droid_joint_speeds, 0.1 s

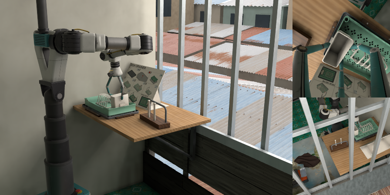R joints 87 28 -106 119 74 -77 14, 481 21 124, 8 -2 -100, 17 98 -1, 61, tips 0 -45 199, 27 17 198, -29 17 199. Torso joints 434. Base. Camera -1052 -1757 751, 69 68 -26, 70 -71 0

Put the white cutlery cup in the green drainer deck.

[-0.04, -0.02, -0.02, -0.01, -0.05, 0.02, 0.02, 0.74, 0.000, 0.000, 0.000, 0.000, 0.000, 0.000, 0.000, 0.000, 0.000, 0.000, 0.000, 0.000, 0.00]
